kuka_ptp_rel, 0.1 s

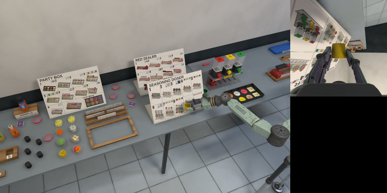R joints -106 93 94 98 -32 -54 105, 627 628 916, 46 77 -44, -86 51 -1, 43. Torso joints 611. Base. Camera -238 1299 2107, 64 -25 -72, -36 -93 0

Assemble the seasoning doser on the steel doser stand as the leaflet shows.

PTP_REL {A1 0.04, A2 0.30, A3 -0.19, A4 3.72, A5 0.72, A6 -3.03, A7 -2.01}
GRIP(40.2)
SET_torso({t1 1.4})
